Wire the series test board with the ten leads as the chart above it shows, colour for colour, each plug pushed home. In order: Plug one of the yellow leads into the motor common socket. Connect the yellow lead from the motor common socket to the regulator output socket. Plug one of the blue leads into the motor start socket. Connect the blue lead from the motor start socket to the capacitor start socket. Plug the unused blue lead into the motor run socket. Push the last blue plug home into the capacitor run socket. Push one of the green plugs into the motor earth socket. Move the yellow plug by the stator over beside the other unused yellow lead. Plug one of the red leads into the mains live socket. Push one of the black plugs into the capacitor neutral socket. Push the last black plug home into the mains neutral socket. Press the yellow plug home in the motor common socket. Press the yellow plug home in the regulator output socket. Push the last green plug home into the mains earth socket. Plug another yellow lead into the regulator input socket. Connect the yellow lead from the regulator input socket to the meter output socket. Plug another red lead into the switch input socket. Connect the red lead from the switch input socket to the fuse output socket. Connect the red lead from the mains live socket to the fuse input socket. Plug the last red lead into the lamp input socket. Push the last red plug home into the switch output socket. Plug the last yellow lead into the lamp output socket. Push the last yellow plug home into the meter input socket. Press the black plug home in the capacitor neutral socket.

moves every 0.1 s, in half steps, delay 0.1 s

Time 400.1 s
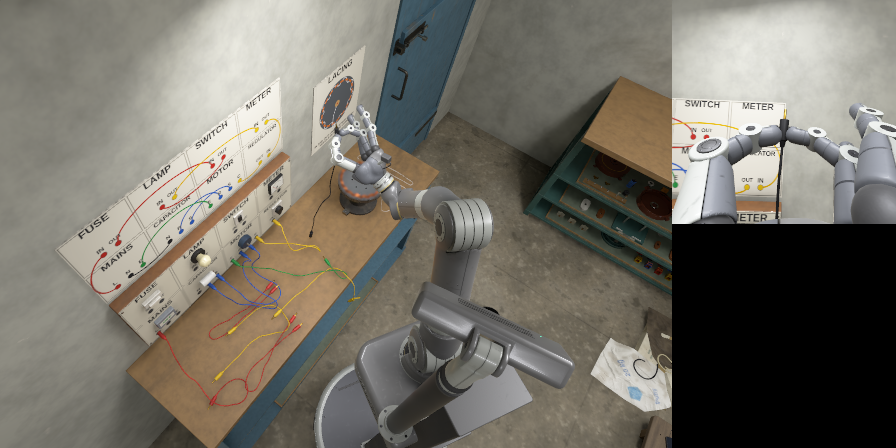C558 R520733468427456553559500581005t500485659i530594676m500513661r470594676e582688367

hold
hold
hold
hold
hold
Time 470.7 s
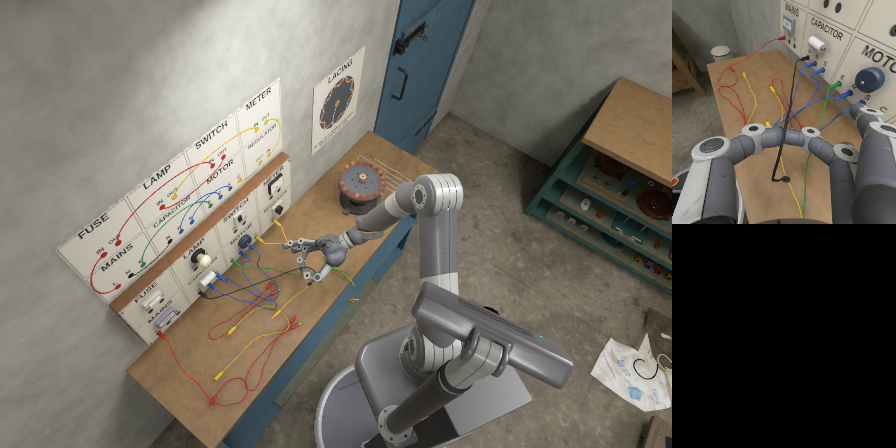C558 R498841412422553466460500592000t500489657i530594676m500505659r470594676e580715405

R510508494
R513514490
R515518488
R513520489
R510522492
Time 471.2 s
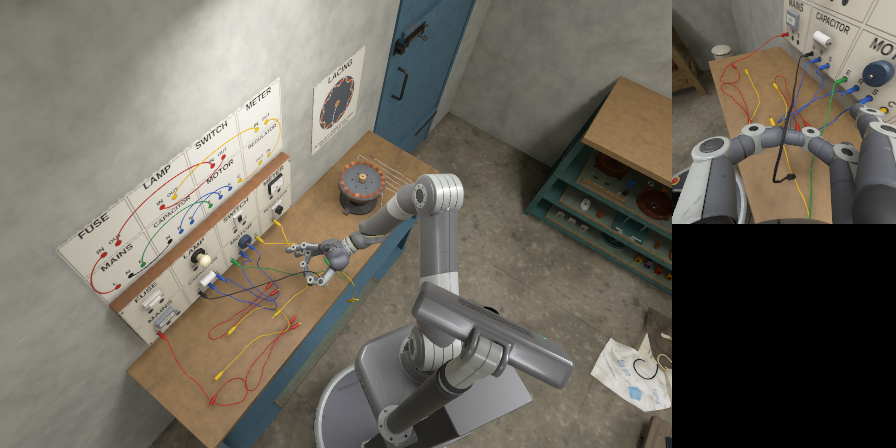C558 R501845410422553466460500592000t500489657i530594676m500505659r470594676e581716406

R506522493
R502522493
R498522494
R495522493
R494520491
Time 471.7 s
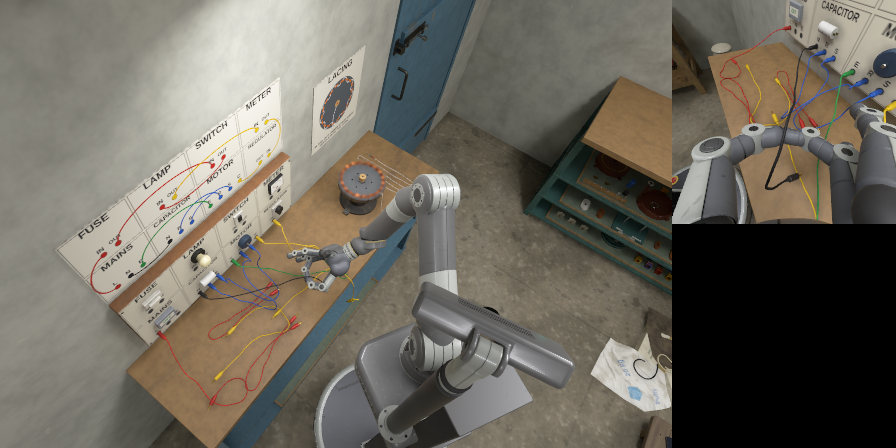C558 R502851408422553466460500592000t500489657i530594676m500505659r470594676e581721410

R492516490
R490514487
R490514485
R488514485
R489512487
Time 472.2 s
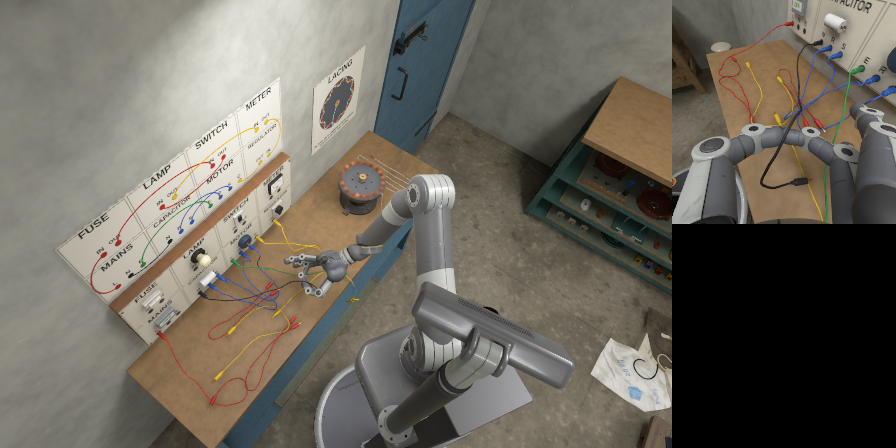C558 R499856405422553466460500592000t500489657i530594676m500505659r470594676e579725412

R491510488
R493508492
R496504495
hold
R499500498
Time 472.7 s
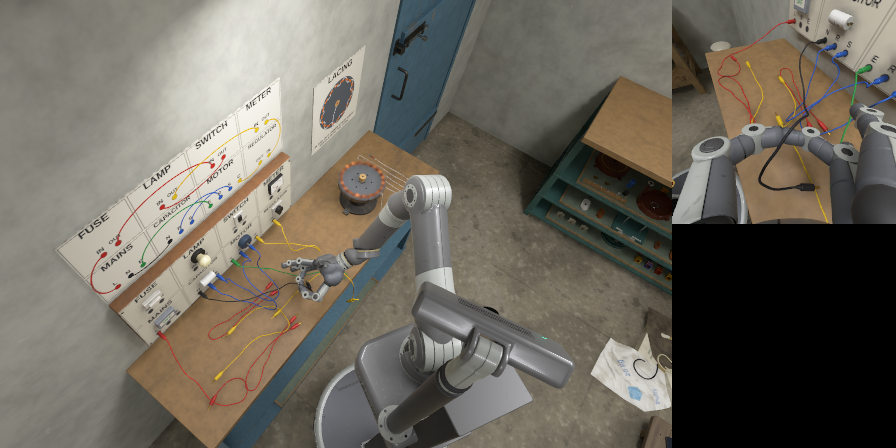C558 R497858402422553466460500592000t500489657i530594676m500505659r470594676e577727414

hold
hold
hold
hold
Rt500511493i500503499m500481487r500503499
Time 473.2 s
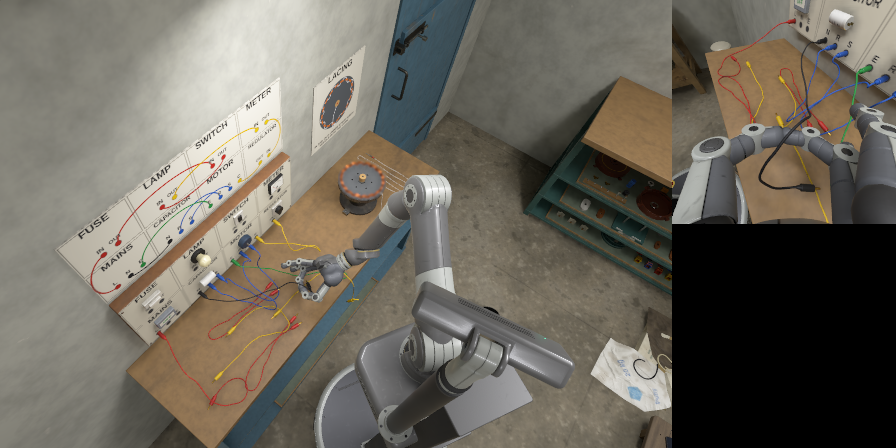C558 R497858402422553466460500592000t500489657i530594676m500505659r470594676e577727414

Rt500500497i500514493m500497494r500512494
Rt500486501i500521488m500516500r500522488
Rt500482502m500522501r500521487
Rt500483503i500516489m500520503r500516489
Ri500512491r500511491
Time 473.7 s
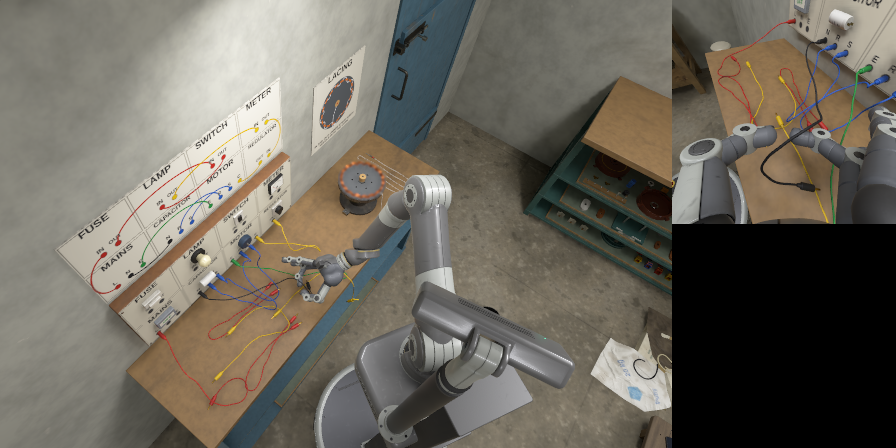C558 R497858402422553466460500592022t500476658i530615665m500521659r470616664e577727414

hold
Rt500498500m500502500
Rt500500499
Ri500502498
hold
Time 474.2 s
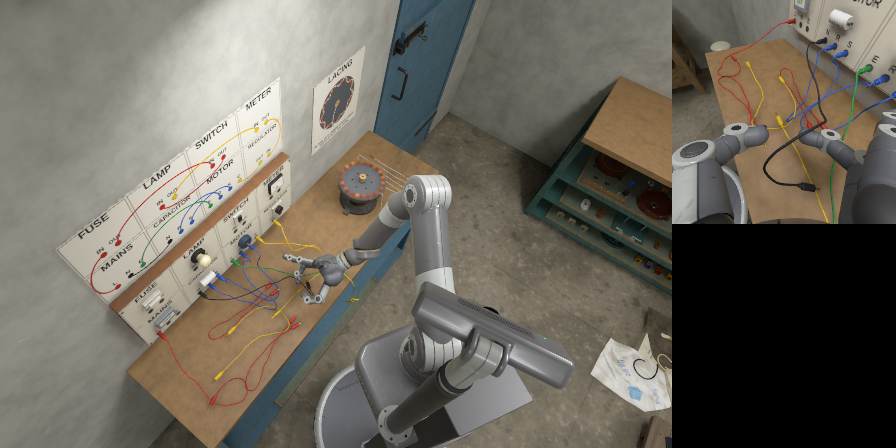C558 R497858402422553466460500592036t500470657i530623659m500528660r470625657e577727414

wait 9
R501500502504502499500
R501500504508504499500
R503500507514506499500
R506502509520508496500
R506502510526510496500
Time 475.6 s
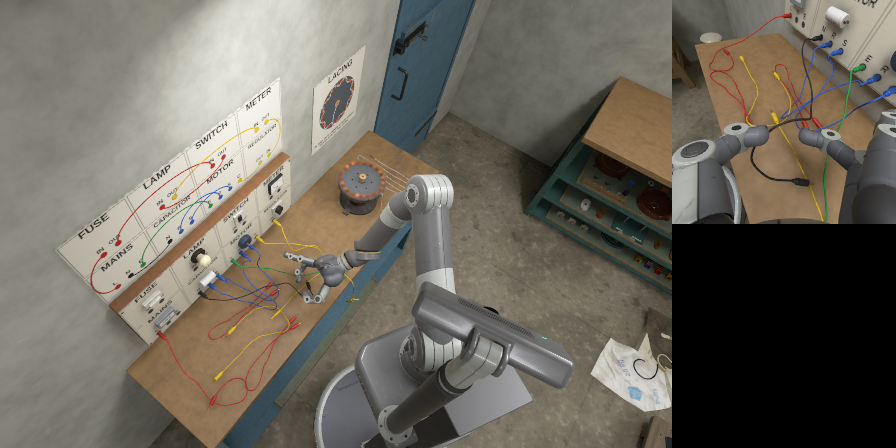C558 R497858404422556473463493593036t500470657i530623659m500528660r470625657e578725413

R507502512530512495500
R508504514530514495500
R508504514528514495500
R508500514524514495500
R508498516519516495500
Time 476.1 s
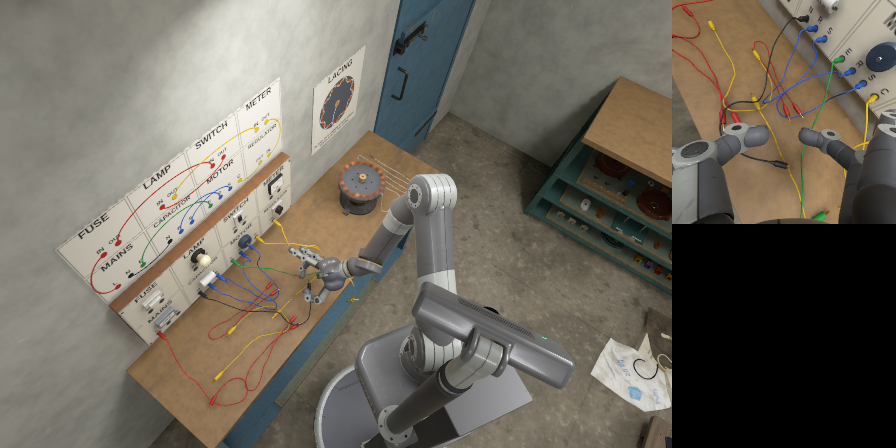C558 R499859408423563499473469591036t500470657i530623659m500528660r470625657e578720409

R512496519513520495500
R513494523507522495500
R512492521502522495500
R511492517501520497500
R507494512501514497500
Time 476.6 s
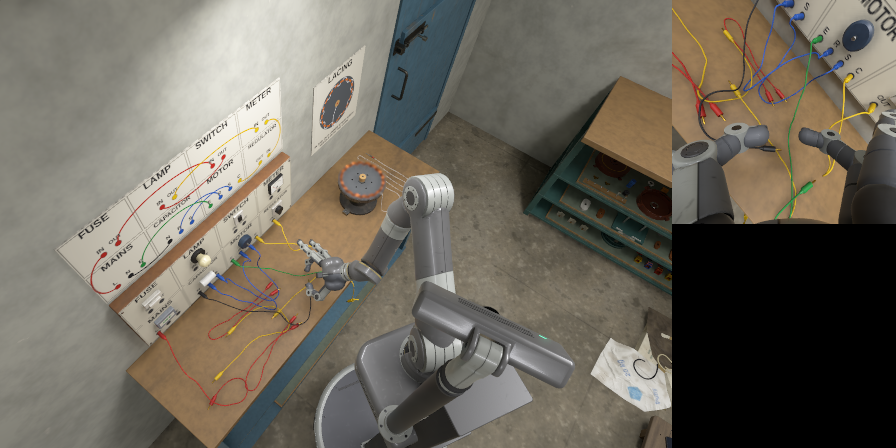C558 R503858414427566518489463592036t500470657i530623659m500528660r470625657e574716405

R505498507499508498500
R501498504500504500500
hold
hold
hold
R502502499499504498500t500505500i500502498m500495500
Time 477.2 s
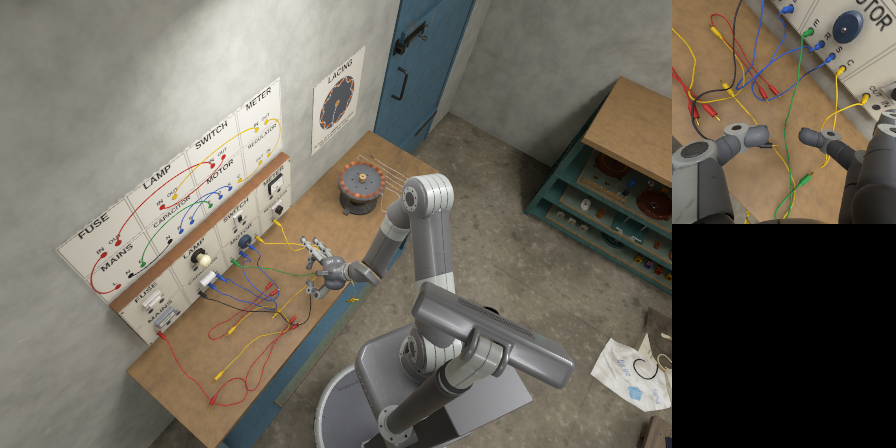C558 R503857416429567522494463593036t500470657i530623659m500528660r470625657e573714403

R505502496498510494500
R506502493496516491500m500495500
R507504491493524488500t500503500m500495500
R510506487492528486500m500495500
R510506487493530483500t500503500m500496500
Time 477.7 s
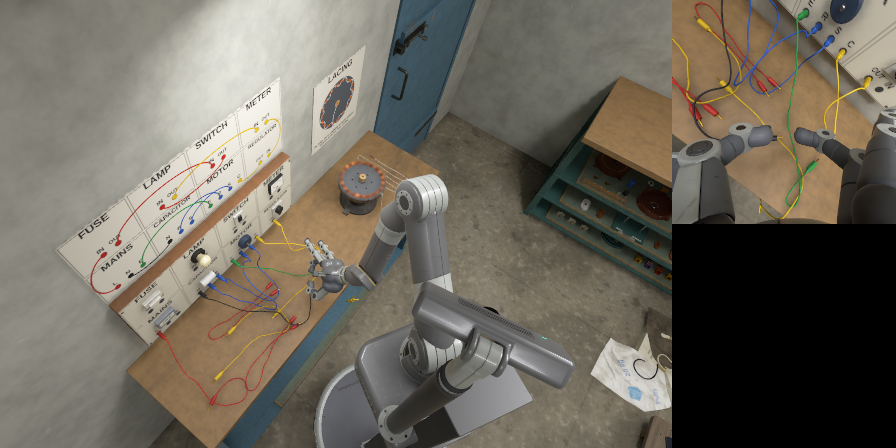C558 R505858414438573529505467594024t500475658i530622660m500522660r470625657e569712400

R510506487493532481500t500503500
R511506489491532482500t500504500
R511506489491532482500t500502499i500502498m500495498r500498502
R511506489493532481500t500502500i500503497m500499500r500500501
R509506490493532481500t500502499i500502498m500495498r500498502
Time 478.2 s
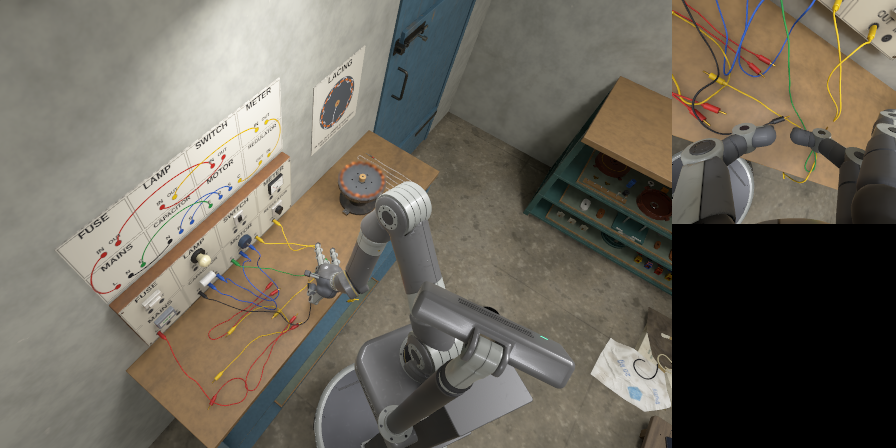C558 R509860411461584538529472592015t500478658i530621660m500517659r470624657e556706388

R509506490493534483500t500501500i500505496m500502501r500500499
R509506490494534485500
R507508491495532487500i500503497r500504496
R503512490498530494500r500505496
R499518492503530503500
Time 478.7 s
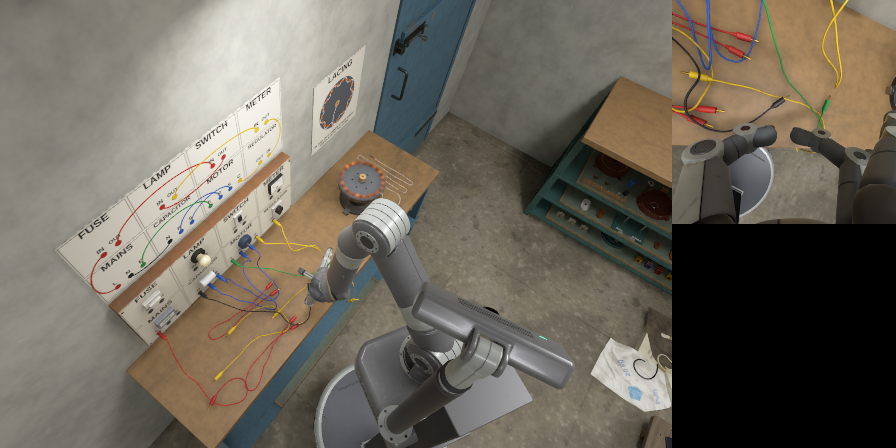C558 R512862409484590541552472581016t500479658i530625657m500518660r470621661e542703373

R497522493509530512500
R494522491513528516500r500501499
R494522491514528518500
R493524492514528518500e453544506
R493524492515526518500
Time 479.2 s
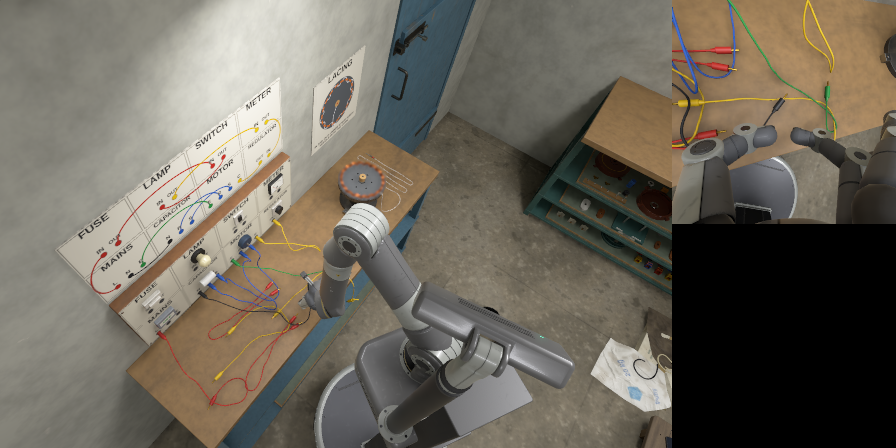C558 R511868407486584553576475560016t500479658i530625657m500518660r470625657e532711374

R493524492517526517500
R493526492522524517500
R493526492525522514500
R490526491527522513500
R492528490527522513500
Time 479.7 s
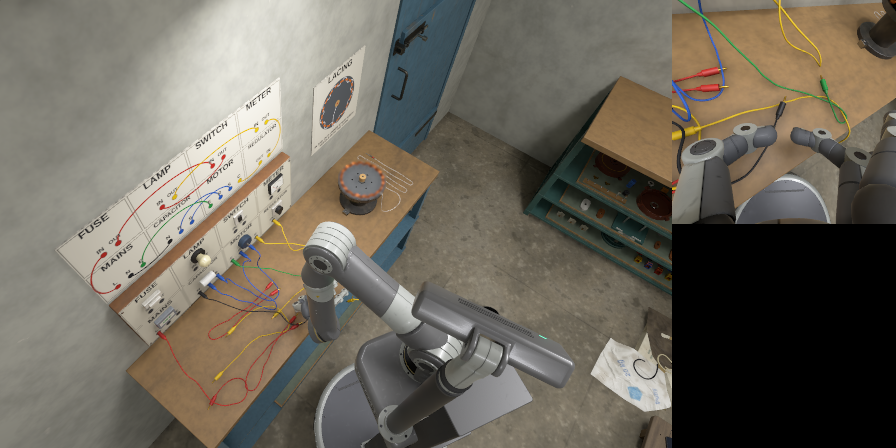C558 R509875405488570571591479536016t500479657i530625657m500518660r470625657e516727371

R492526490526520511500
R493522492523518510500
R495516493518514508500
R497510497512508504500
hold
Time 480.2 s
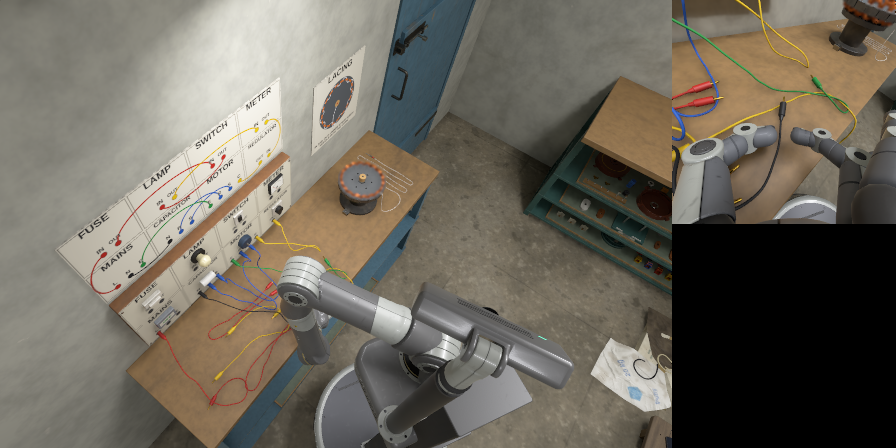C558 R507881403495553584597484516016t500479657i530625657m500518660r470625657e501745358

R500502500
hold
hold
hold
R500502506500498500500
R500504515500492500500
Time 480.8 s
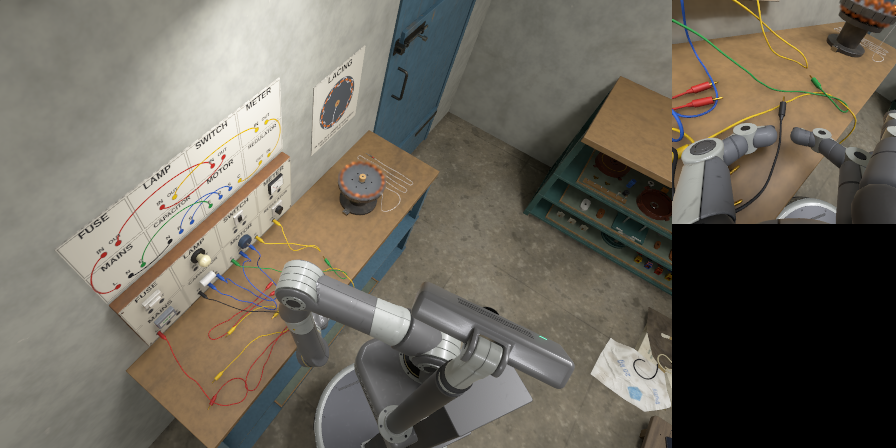C558 R507881403495552585597484516016t500479657i530625657m500518660r470625657e499748357

R500508528500486500500
R502512538500480500500
R502514542498478501500e509520539
R501514540499480503500e510520541
R500518532500486500500
